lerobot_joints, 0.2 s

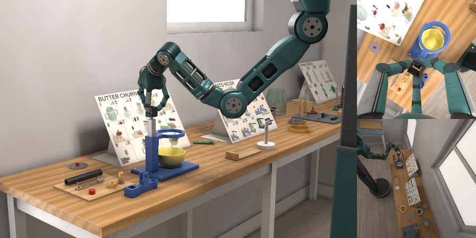R joints -34 38 97 -40 -92 -162, 571 184 254, 22 -25 -94, -96 9 -25, 31, tips 0 -22 152, 22 13 152, -22 12 151. Torso joints 768. Base. Camera -410 1504 567, 54 -82 -21, -84 -55 0
{"j1.pos": -33.7, "j2.pos": 37.7, "j3.pos": 97.5, "j4.pos": -40.2, "j5.pos": -91.7, "j6.pos": -161.7, "grip.pos": 21, "thumb_x.pos": 0.0, "thumb_y.pos": -21.7, "thumb_z.pos": 151.9, "index_x.pos": 22.0, "index_y.pos": 12.7, "index_z.pos": 151.5, "middle_x.pos": -21.6, "middle_y.pos": 12.5, "middle_z.pos": 151.5, "t1.pos": 767.5, "forward.pos": 0.0, "left.pos": 0.0, "turn_left.pos": 0.0}

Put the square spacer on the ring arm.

{"j1.pos": -33.7, "j2.pos": 36.6, "j3.pos": 96.9, "j4.pos": -40.2, "j5.pos": -90.5, "j6.pos": -160.7, "grip.pos": 11, "thumb_x.pos": 0.0, "thumb_y.pos": -15.4, "thumb_z.pos": 149.6, "index_x.pos": 7.0, "index_y.pos": 7.7, "index_z.pos": 145.5, "middle_x.pos": -6.6, "middle_y.pos": 8.5, "middle_z.pos": 145.4, "t1.pos": 767.5, "forward.pos": 0.0, "left.pos": 0.0, "turn_left.pos": 0.0}
